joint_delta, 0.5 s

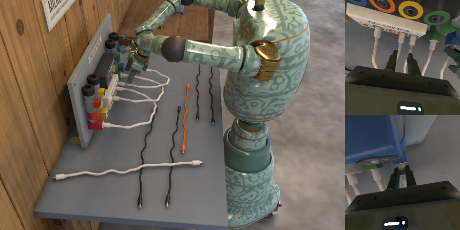R joints 102 25 -120 78 -119 59 -132, 633 -170 80, 42 0 -91, 0 -100 0, 17. L joints 107 6 -116 79 -120 70 -121, 586 6 130, 42 -1 -91, -2 -100 1, 27. Torso joints 349. Base. Camera 311 1288 983, 5 -77 -64, -100 -7 1

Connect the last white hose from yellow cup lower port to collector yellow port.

R517510498527497511509515 L500500500501500500501500 B500500500
